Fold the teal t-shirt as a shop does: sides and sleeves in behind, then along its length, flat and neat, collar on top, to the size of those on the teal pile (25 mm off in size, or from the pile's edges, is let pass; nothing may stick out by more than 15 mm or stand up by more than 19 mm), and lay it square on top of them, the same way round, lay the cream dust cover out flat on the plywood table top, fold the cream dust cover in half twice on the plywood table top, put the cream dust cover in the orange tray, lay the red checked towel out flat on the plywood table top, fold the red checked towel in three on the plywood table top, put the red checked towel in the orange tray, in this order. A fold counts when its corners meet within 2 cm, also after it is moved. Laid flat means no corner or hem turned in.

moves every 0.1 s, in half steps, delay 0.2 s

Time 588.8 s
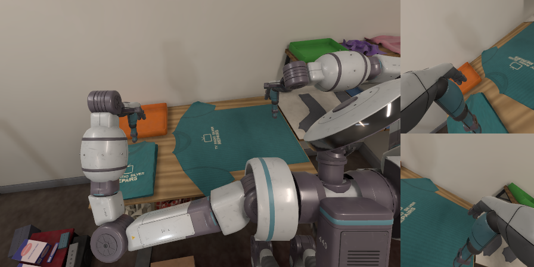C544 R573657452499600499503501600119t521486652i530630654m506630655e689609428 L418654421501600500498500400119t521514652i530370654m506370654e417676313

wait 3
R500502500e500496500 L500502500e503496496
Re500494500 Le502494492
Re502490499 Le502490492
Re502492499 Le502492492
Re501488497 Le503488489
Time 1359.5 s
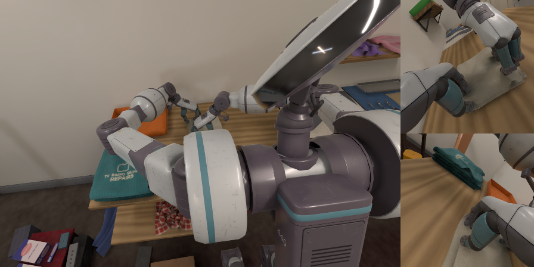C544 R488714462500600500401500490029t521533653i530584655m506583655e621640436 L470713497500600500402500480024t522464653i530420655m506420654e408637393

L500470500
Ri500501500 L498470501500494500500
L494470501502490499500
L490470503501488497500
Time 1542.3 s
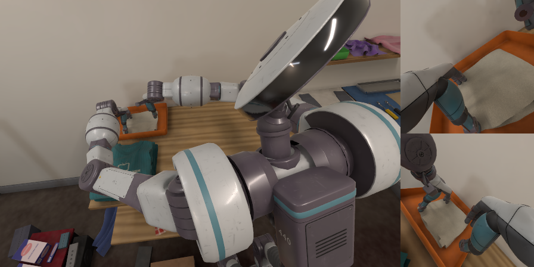C544 R416685487496600508454491588048t522523653i530592654m506592655e548638450 L368715496500600501510501400119t522510652i530371654m506370654e395659360

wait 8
Lt500498501
hold
hold
hold
Lt501499500m501500500
hold
hold
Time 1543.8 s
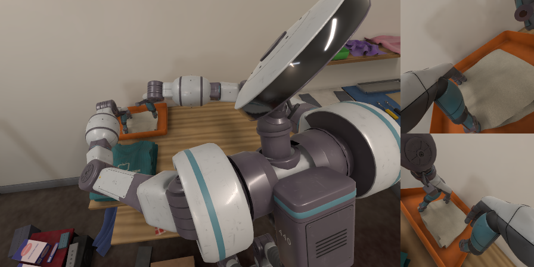C544 R416685487496600508454491588048t522523653i530592654m506592655e548638450 L368715496500600501510501400119t522509652i530371654m506370654e395659360

L500500500t500496501i500502501m500504500
L500496500
L500488500m500505500
L502480499502500499500m500501500
L502470499t499503500
L502468499502500499500t499505500
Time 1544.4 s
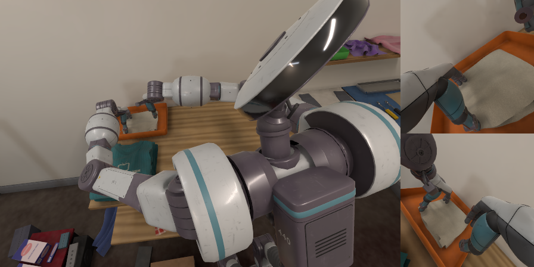C544 R416686487496600508454491588048t522523653i530592654m506592655e548638450 L368713496500600501510501401112t522506653i530373654m506374654e394658359

L500466500502502499500m500499500
L499468498t500502500
L496468497502504499500
L495468496
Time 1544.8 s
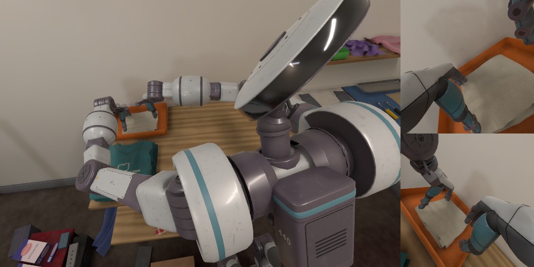C544 R416685487496600508454491588048t522523653i530592654m506592655e548638450 L368707496500600502509502400118t521511653i530373654m506373654e393657358

L495466496503504501500
L495466498503504501500
L494466497
L492468498500504500500
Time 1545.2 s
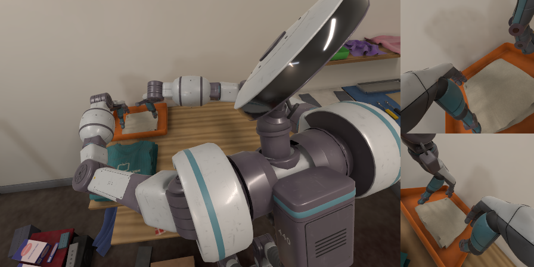C544 R416685487496600508454491588048t522523653i530592654m506592655e548638450 L367700496500600504507504400118t521511653i530373654m506373654e391655357

L493472495500504500500
L493476495500504500500
L494482497
L495486498502502499500
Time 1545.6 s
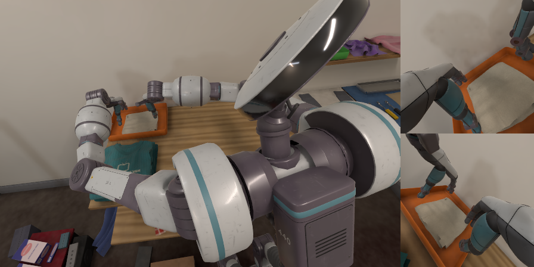C544 R416686487496600508454491588048t522523653i530592654m506592655e548638450 L366694495500600504504504400118t521511653i530373654m506373654e390652357

hold
L497498499500500500500
hold
hold
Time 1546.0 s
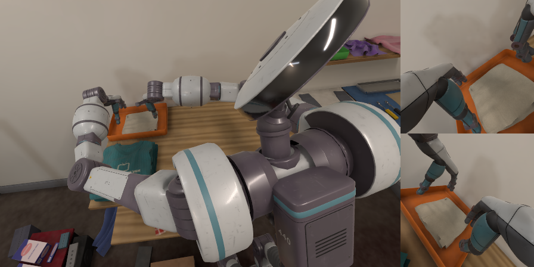C544 R416686487496600508454491588048t522523653i530592654m506592655e548638450 L365691495500600505503505400118t521511653i530373654m506373654e390652357

R505490497t500499501i500501501m500501500 L505490497t500498500i500502500m500502500
R512480493 L512476493502500499500t500494500i500505500m500505500
R524464489500502500500i500501500 L518456487503500501500t500491501i500508500m500509500e485488477
R531454482501504502500 L527442483504500500500t500489501i500509500m500510500e480484472
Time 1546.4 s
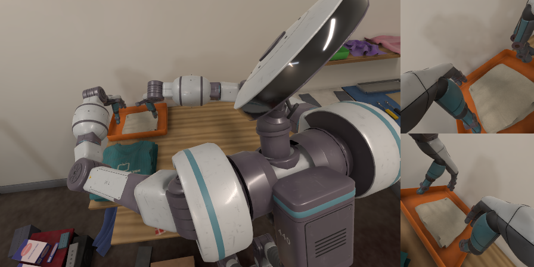C544 R417684487496600508454491588050t521523653i530593655m506593655e549637450 L366689494501600505503505400114t521510653i530376655m506375654e389651356

R540444477501506502500 L534432479504500500500i500510500m500511500
R548446475503506501500 L541434475504500500500i500510500m499511500
R552456473503506501500 L544446473504500500500t500498498i500511500m499511500
R553468472502506499500e543488515 L545460470504500500500t500495499i500511500m500511500
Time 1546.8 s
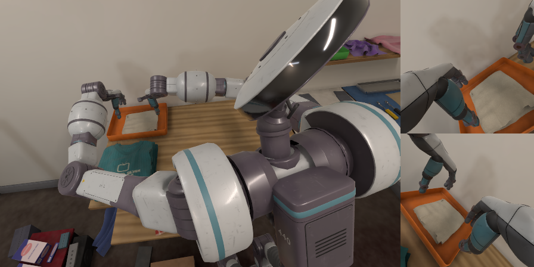C544 R425673483495599510457489590050t521522654i530593655m506593655e556634453 L372677490500600508503508400089t522498654i530388655m506388654e385649350

R557480470500506500500e545492514 L549476468t500491499i500511500m500511500
R559486469500506500500e547496510 L550482467502500499500t500490500i500511500m500511500
R560492468500506500500e548502508 L552484466502498499500t500489500i500505500m500505500
R562490467 L556486464502498499500t500489500i500505500m500504500
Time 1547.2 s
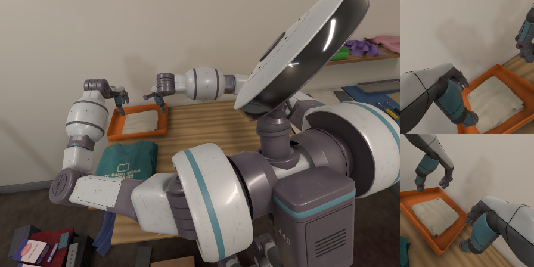C544 R436668477494599512461487591050t521522654i530593655m506593655e566633456 L382670484499599511504511401067t522490653i530402655m506402654e382649342

R563494465501504497500 L559490462502498499500t500498500
R566492466501506497500 L559488462t501488499i500512498m500507499
R567494465500506500500 L561488461502498499500t500499500i500501500m500501500
R569496464500504500500e553502505 L563490460502498499500t500497500i500498500
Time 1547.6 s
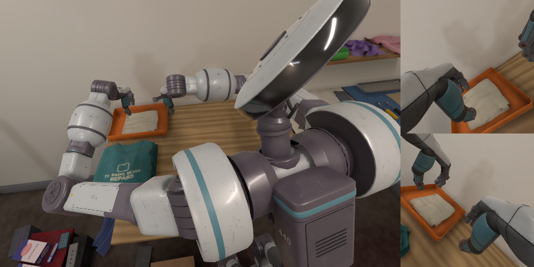C544 R449666470495599513464486592050t521522654i530593655m506593655e576634457 L394667477499599513505513401053t522481653i530409654m506407654e381649335

R572498462500504500500e555500504 L568492457
R574496461501506497500e554500502 L570492456502498499500
R576496460e555504499 L570494454
R577498457500504500500e556504498 L572496453502498499500
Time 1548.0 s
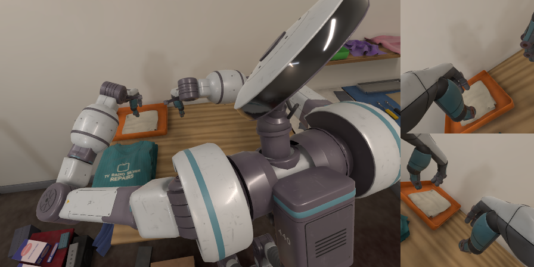C544 R464665463494599514468484593050t521522654i530593655m506593655e587635458 L407665468498599515507515401051t522478653i530407654m506407654e379650329

R579500458500506500500e558506497 L576498451
R581500457e556504494 L577496452502498499500
R576498460501504497500e552502494 L573496454
R566500463501504497500e545504495 L564500459
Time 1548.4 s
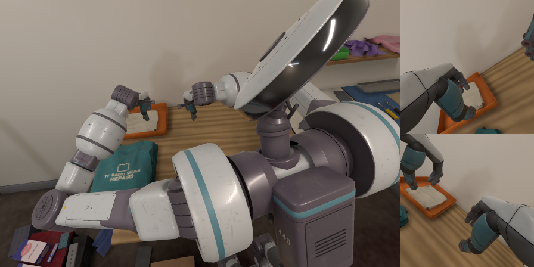C544 R479664455494599516471483594050t521522654i530593655m506593655e599636457 L422664459498599517509517402051t522478653i530407654m506407654e379651324

R551502472499504498500e534504495 L549500468500500500500
R535502480 L533502477
R519502489 L518502487
hold
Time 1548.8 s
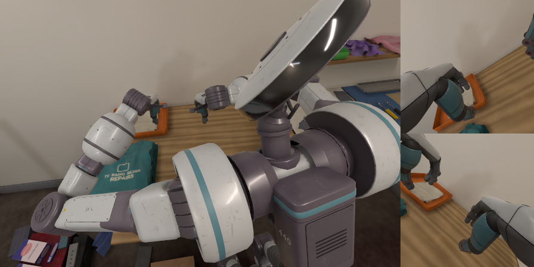C544 R491664449494599516473483595050t521522654i530593655m506593655e607637456 L433664452498598518509518402051t522478653i530407654m506407654e379652322

hold
hold
hold
B495502501
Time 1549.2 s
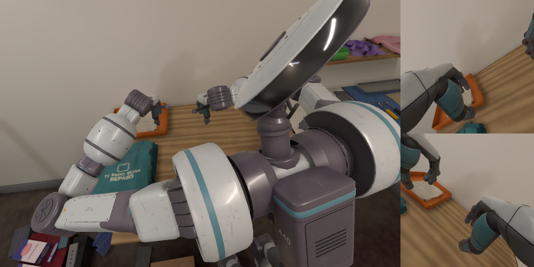C544 R491664448495599516473483595050t521522654i530593655m506593655e608637456 L433664451498598517509517402051t522478653i530407654m506407654e379652322

B486505503
B475508506
B465511509
B456514511
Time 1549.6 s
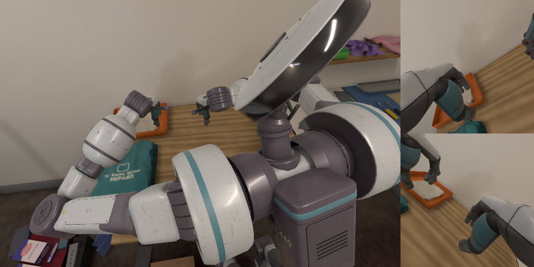C544 R490665444495599515472484595050t521522654i530593655m506593655e607637451 L432665446498599517510517402051t522478653i530407654m506407654e379652316

B448517512
B442519513
B437520515
B433521516
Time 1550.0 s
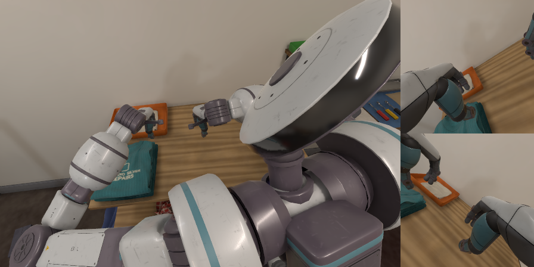C544 R487665420495599515469484594050t521522654i530593655m506593655e603637432 L428665421497599517513517402051t522478653i530407654m506407654e379652290

B431522517
B431522516
B433522516
B436521515
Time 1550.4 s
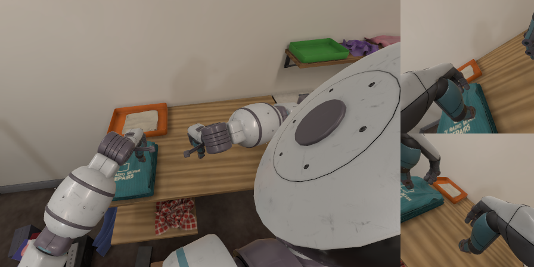C544 R482664387494599515465483592050t521522654i530593655m506593655e598637406 L424664386497598517518518403051t522478653i530407654m506407654e381652253

B441519515
B447517513
B455515511
B464512508
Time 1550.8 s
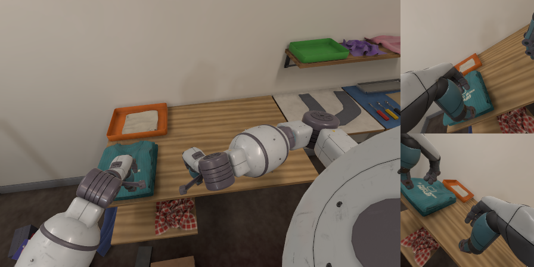C544 R480664359493599515461483590050t521522654i530593655m506593655e594637382 L422664354496598517522518404051t522478653i530407654m506407654e385652220

B473509507
R499504507 B483505504
hold
hold
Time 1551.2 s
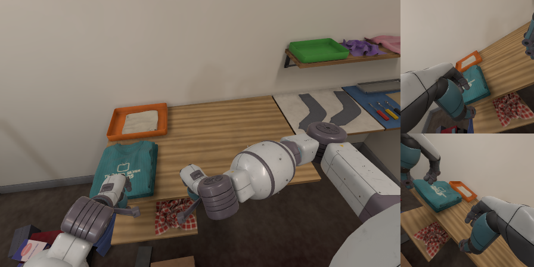C544 R479664345493599515459483590050t521522654i530593655m506593655e593637370 L421664339496598517524518405051t522478653i530407654m506407654e387652204

hold
R499502503500500500500
hold
hold
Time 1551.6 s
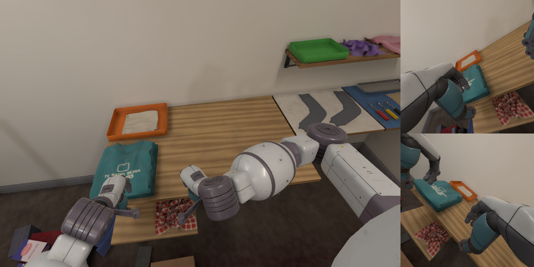C544 R479665346493599515459484590050t521522654i530593655m506593655e593637370 L422665340496599517524517404051t522478653i530407654m506407654e387652205

hold
hold
hold
R500506500e497530495 L500506500e504512503
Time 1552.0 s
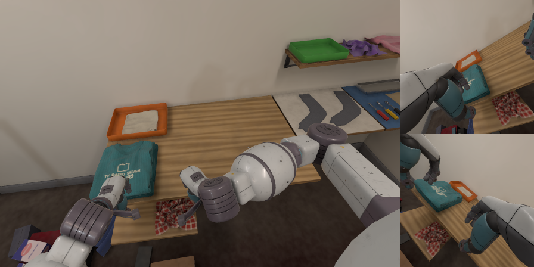C544 R479664345493599515459483590050t521522654i530593655m506593655e593637370 L422664340496598517524517404051t522478653i530407654m506407654e387652204

R499520498e492584482 L499520498e507538505
R499538498e484632472 L502540499e511566508
R500552500e481650467 L500552500e512578509
R500558500e480652461 L498558501e512582509
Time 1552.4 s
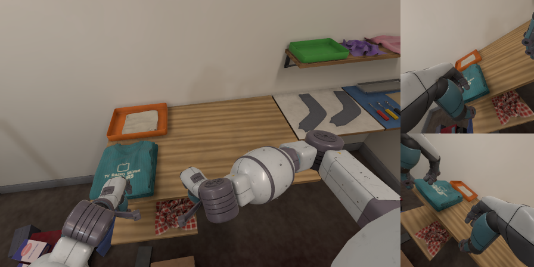C544 R479668345493599515459484590050t521522654i530593655m506593655e592651367 L422668339496598517524517404051t522478653i530407654m506407654e388659205

R500556500e483630466 L498554501500500500500e512578509
R500548500e486590483 L500546500e509568509
R501544502e493554499 L500544500e507562508
R500542500e496538509 L500542500e507560508
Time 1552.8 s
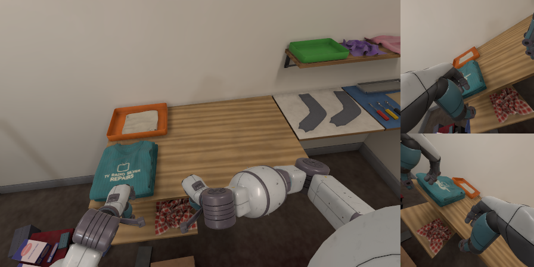C544 R480680345493599514459484590050t521522654i530593655m506593655e589677361 L422680340496599517524517404051t522478653i530407654m506407654e390675206

R498544501e497534511 L501544502e507562508
R498542501e497534511 L500542500e508560509
R501538502e497532511 L500536500e508560509
R500526500e493526513 L500526500e505554513
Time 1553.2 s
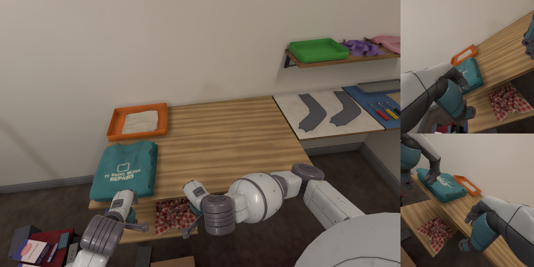C544 R479689345493599515459483590050t521522654i530593655m506593655e588685363 L422689340496599517524517404051t522478653i530407654m506407654e392687207

Re494512510 L501510502e505538513
R500500500 Le504516507
hold
hold
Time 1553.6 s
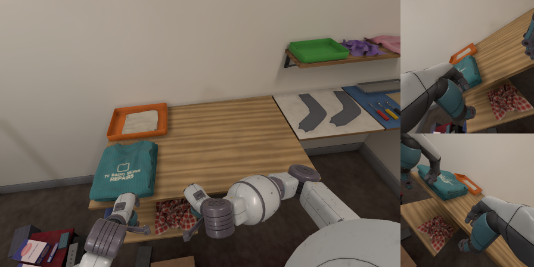C544 R479692345493599515459483590050t521522654i530593655m506593655e587688365 L421692340496598517524517404051t522478653i530407654m506407654e393695210

hold
R498512501 L500512500
R498526501 L500526500
R497542499 L500542500
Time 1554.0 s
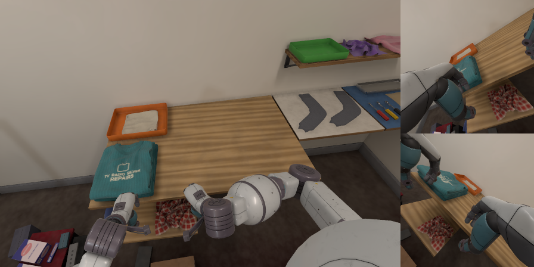C544 R479692345493599515459483590050t521522654i530593655m506593655e588688365 L422692340496599517524517404051t522478653i530407654m506407654e393695209

R497554499 L497554499500498500500
R496566500e520526487 L497566499
R496574500e523528485 L498576501
R494576501501502502500e522528483 L498580501501498502500
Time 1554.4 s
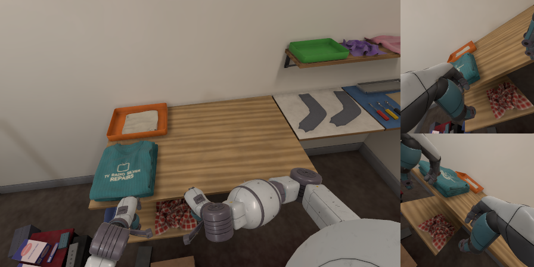C544 R479703345493599515459484590050t521522654i530593655m506593655e591693362 L421702340496599516525517405051t522478653i530407654m506407654e395699205

R495578498e521530479 L498580501
R496580500e521530479 L500578500
R496578500e521530479 L498578501502498499500
R494576501e517526481 L497578502
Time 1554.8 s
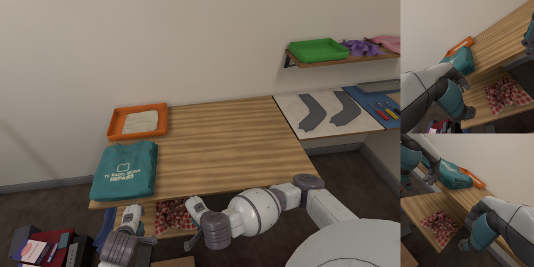C544 R478719345493599516460483590050t521522654i530593655m506593655e595699359 L421718340495598517525517405051t522478653i530407654m506407654e399704200

R494578501500500500500e514526481 L497578502
R493578504e514524481 L497578502498500501500
R493578504e513524481 L497578504
R492576507498500501500e513522481 L497576506
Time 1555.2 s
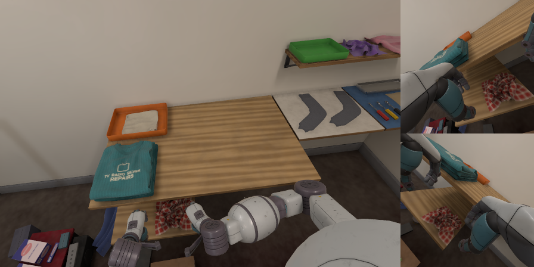C544 R476734346493599516460483590050t521522654i530593655m506593655e598704355 L420734340495599517526517405051t522478653i530407654m506407654e403709196

R493578508497500499500e511522482 L498578508499502498500
R493576513497500499500e509518483 L495576512497504499500
R493576513e507518484 L494576515
R493570513497500499500e506516485 L495570516497502499500
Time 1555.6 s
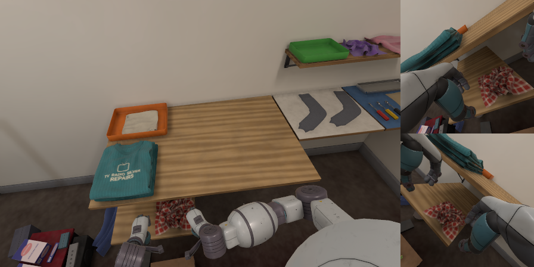C544 R475750348494599514460484590050t521522654i530593655m506593655e600708351 L420750342496599515525516404051t522478653i530407654m506407654e407713196

R493560513e503514489 L496560514
R495544512 L496542509
R497532506 L498532505500502500500
R499516503 L499516503
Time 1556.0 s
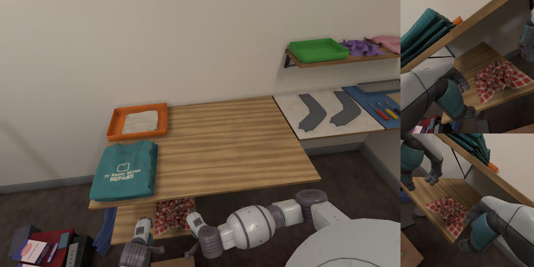C544 R473763350495599513460486591050t521522654i530593655m506593655e600711349 L419763345497599514524514404051t522478653i530407654m506407654e410717198

hold
L500500500
hold
R499500503t500503500i500498500m500498500 Lt500499500i500501500m500502500
R497502506t500504499m500499500 L499502507t500497500m500501500
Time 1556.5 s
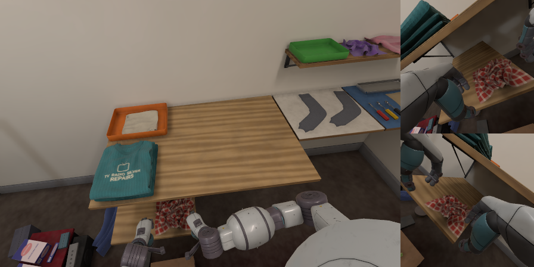C544 R473765350494599513460486591050t521522654i530593655m506593655e601712348 L419765345497599514523514404051t522478653i530407654m506407654e411717198

R496504514497500499500t500511498i500494499m500497499 L502506515498504501500t500486498i500508499m500504499
R493508520t500502500i500499500m500499500 L502510524497506499500t500498500i500502500m500501500
R491512528497500499500t500498500m500499500 L501512531497508499500t500492499i500505500m500504500
R488516532497498499500e493490508 L504516537497510499500t499505501i500497501m500499501
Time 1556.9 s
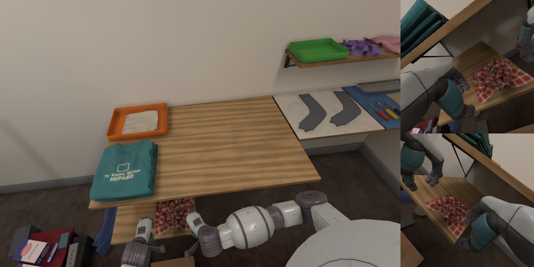C544 R473766353495599512460487591039t522530653i530589654m506591654e600711349 L419766348497599513521513403039t522470652i530412654m506410654e411718201

R488518539495498498500 L505520538496512500500
R488520539495498498500 L502520540496512500500
R488522536495500498500 L501522538496512500500t500502500
R489524534496500497500 L502524536495512498500
